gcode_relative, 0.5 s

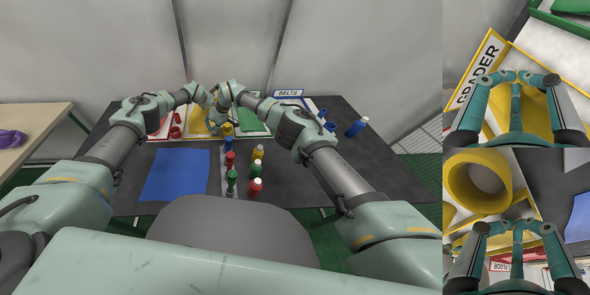R 613 131 855, 7 34 -94, -67 71 21, 1, tips 0 -11 145, 6 4 142, -4 6 141. L 817 173 856, 68 -14 -72, -28 -96 -8, 4, tips 0 12 144, 8 -4 143, -8 -6 142. Base. Head 8 52. Camera 102 12 1384, 60 9 -79, 14 -99 0

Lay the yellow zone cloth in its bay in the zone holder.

T1 G91 G1 X-0.5 Y-2.0 Z1.2 A0.0 B0.0 C0.0 S0.0
T1 M100 (thumb) 0.0 -4.7 4.0
T1 M100 (index) 6.0 3.8 5.2
T1 M100 (middle) -5.2 2.5 4.8
T2 G91 G1 X1.3 Y-2.4 Z0.5 A0.0 B0.0 C0.0 S0.0
T2 M100 (thumb) 0.0 1.5 1.5
T2 M100 (index) 2.0 -1.5 1.9
T2 M100 (middle) -1.9 -1.1 2.3
